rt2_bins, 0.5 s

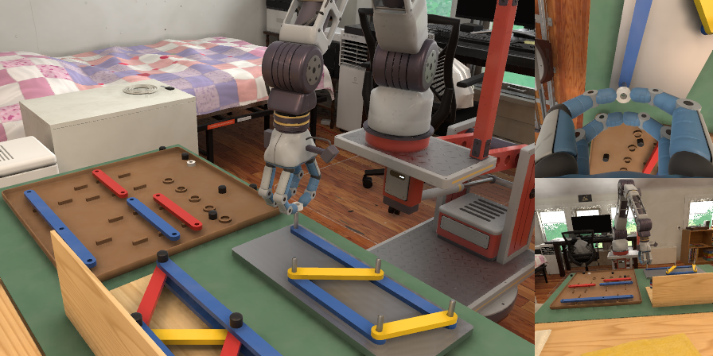R 818 164 61, 0 0 -100, 97 25 0, 16, tips 18 -16 131, 18 16 131, -18 5 131, -18 -8 130. Base. Camera 1381 802 508, -57 -71 -42, -78 62 1

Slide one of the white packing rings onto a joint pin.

0 129 127 124 128 128 128 255 128 128 128 128 128 128 128 128 128 128 128 128 128 128 128
